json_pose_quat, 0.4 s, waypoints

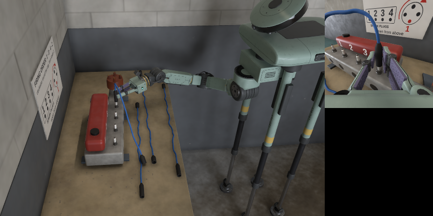R 850 -164 162, 93 33 -13, 33 -94 0, 18. Base. Camera 1009 1198 1091, -22 -77 -60, -96 27 2
{"arm": {"position": [0.850, -0.164, 0.162], "rotation": [0.113, -0.742, -0.127, -0.648], "gripper": 0.018}, "base": [0.000, 0.000, 0.000]}

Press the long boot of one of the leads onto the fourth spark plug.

{"arm": {"position": [0.850, -0.164, 0.140], "rotation": [0.113, -0.743, -0.127, -0.648], "gripper": 0.000}}
